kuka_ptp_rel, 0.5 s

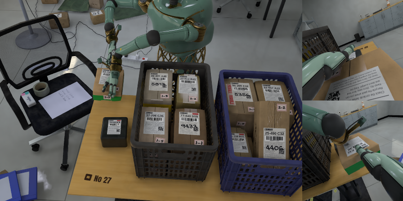R joints 59 71 103 124 93 24 -127, 351 -76 159, -25 82 -52, 97 19 -16, 25, tips 47 88 62, 22 120 81, 2 130 81. L joints 102 -15 39 60 -102 -74 152, 537 55 123, 44 2 -90, -41 -88 -22, 0, tips 54 -80 67, 19 -68 88, 5 -70 93. Torso joints 655. Camera 1054 954 1160, -45 -51 -73, -75 66 0

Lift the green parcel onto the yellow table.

R: PTP_REL {A1 -10.23, A2 -5.47, A3 -1.95, A4 -10.76, A5 8.82, A6 -6.13, A7 -20.21}
R: GRIP(24.4)
R: SET_middle({middle_x 2.3, middle_y -0.4, middle_z 2.6})
L: PTP_REL {A1 -18.78, A2 -3.80, A3 -0.55, A4 -19.72, A5 -8.27, A6 1.67, A7 -2.75}
L: SET_middle({middle_x -1.1, middle_y -0.3, middle_z 0.6})
SET_torso({t1 -1.8})
